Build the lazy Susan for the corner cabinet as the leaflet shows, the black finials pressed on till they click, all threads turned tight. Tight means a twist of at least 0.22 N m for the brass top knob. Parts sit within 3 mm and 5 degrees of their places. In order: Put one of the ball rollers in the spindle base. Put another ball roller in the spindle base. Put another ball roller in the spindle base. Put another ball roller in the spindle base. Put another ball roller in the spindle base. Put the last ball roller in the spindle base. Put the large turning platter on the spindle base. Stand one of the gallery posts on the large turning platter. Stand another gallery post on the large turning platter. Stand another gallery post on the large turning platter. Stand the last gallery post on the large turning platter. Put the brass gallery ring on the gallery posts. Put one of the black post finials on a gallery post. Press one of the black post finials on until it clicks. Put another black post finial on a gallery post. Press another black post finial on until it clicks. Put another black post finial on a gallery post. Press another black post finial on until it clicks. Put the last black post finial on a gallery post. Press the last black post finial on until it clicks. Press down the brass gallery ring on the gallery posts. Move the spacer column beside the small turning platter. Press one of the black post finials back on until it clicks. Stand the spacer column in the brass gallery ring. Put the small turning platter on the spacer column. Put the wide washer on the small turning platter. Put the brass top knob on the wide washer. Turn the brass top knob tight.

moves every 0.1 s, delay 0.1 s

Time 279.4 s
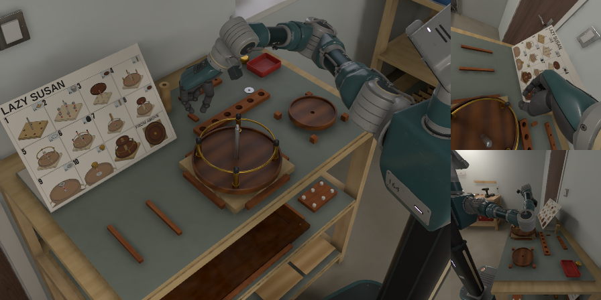C545 R479713496500600501401501490005t515533625i515561625m506544574r490540566l478539560e559696552

B492503500
B478507500
R504498500 B463511500
B453514499
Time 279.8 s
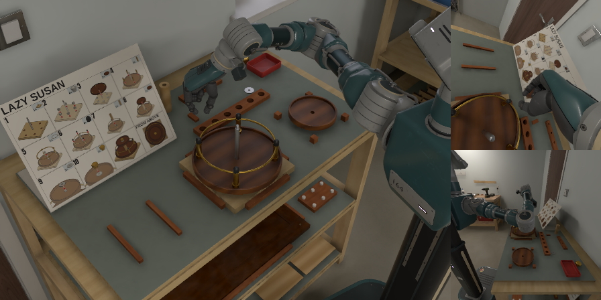C545 R484713497501600501401501489005t515533625i515561625m506544574r490540566l478539560e562696552

B450515499
B455513499
B466510500
B482505500
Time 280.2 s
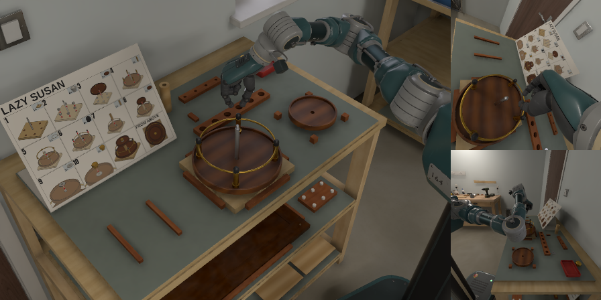C545 R506712502500600501401500490005t515533625i515561625m506544574r490540566l478539560e583696557

hold
hold
hold
hold
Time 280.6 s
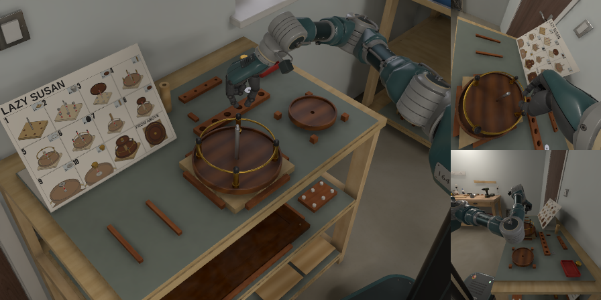C545 R508713502501600501401501490005t515533625i515561625m506544574r490540566l478539560e587696558

hold
hold
hold
hold
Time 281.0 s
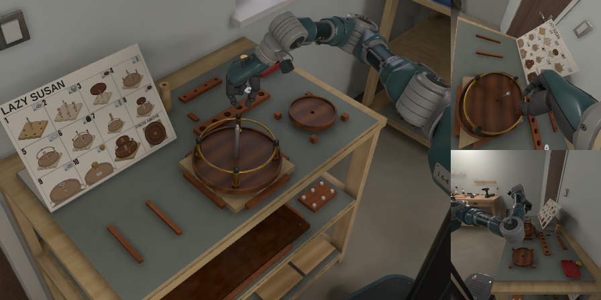C545 R508713502500600501401501490005t515533625i515561625m506544574r490540566l478539560e587696558

Ri500501500
Rt500495501i500507502m500500505
Rt500482503i499521503m499504522
Rt500467501i504534501m497526543
Rt500462497i507535497m499554544
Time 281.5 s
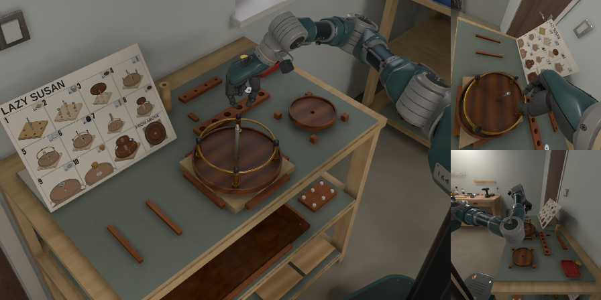C545 R508713502500600501401501490014t515527626i515569628m506543581r490540566l478539560e587696558

Rt500471496i507525496m499553528
Ri505513497m503539509
Rm502517501
Rm502507500
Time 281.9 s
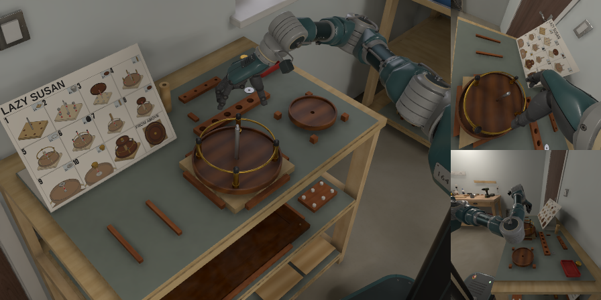C545 R508713502501600501401501490096t515489623i522605624m505599626r490540566l478539560e587696558

R501497499t500507501i501497501m500498499
R499488501500501500500t500513501i500492501m500491499
R495480506500502500500t500516501i500487501m500489499
R483490518500506500500t500513500m500488500
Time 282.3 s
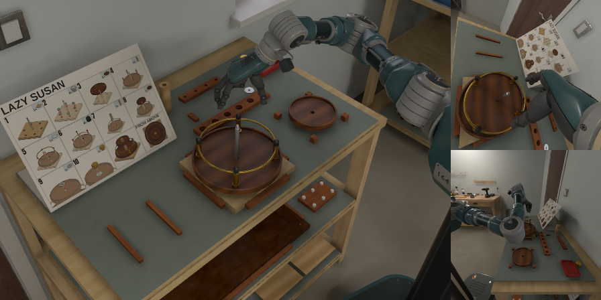C545 R508711503501600501400501490092t515494624i524601626m506602625r490540566l478539560e587695558

R472506530500510500500t500513500m500488500
R466517537500512500500t500513500i501495499m500488500
R465519538500512501500t500507500i500490499m500488500
R465519537500512501500t500505500i500489500m500495500e492499497
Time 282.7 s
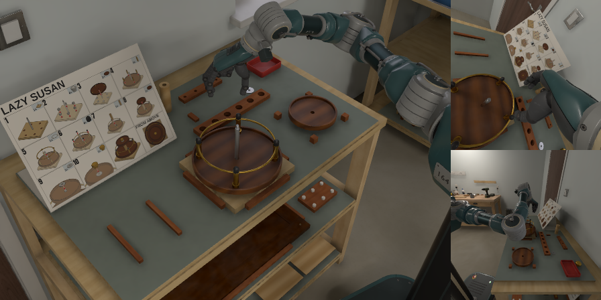C545 R497711513501600500400501503062t515511624i524591626m506586625r490540566l478539560e584694557

R465518537501512501500i500490500m500495500
R465518537501512501500i500495500m500497500
R465519537500512501500t500502500i500499500
R465519538500512501500t501511499i500496500m500494499r500501498l501500498
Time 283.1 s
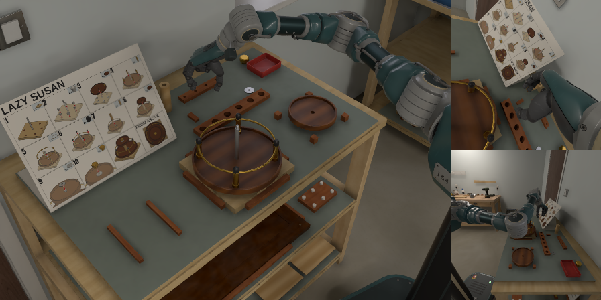C545 R481719529501600500402501520048t515516624i524578625m506579625r490540566l478539560e579692555

R465518538501512501500t500502500i500498500m500499500r500501500l501500500
R465518537501512501500t500498500i500499500m500501500
R466518536501513501500r500500501l500500501
R467518536500512501500
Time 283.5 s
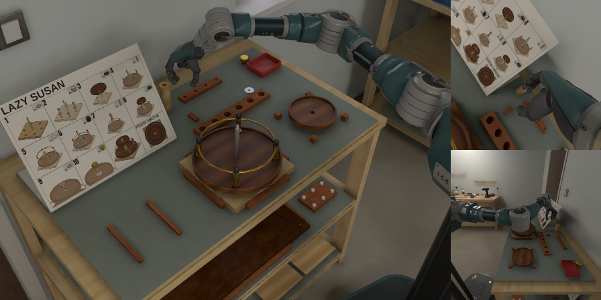C545 R467727543501600500406501534039t515521624i524576625m506575625r490541565l479539559e570689551

R469517534500511501500
R477516526501509501500
R486514515501506501500
R495507506
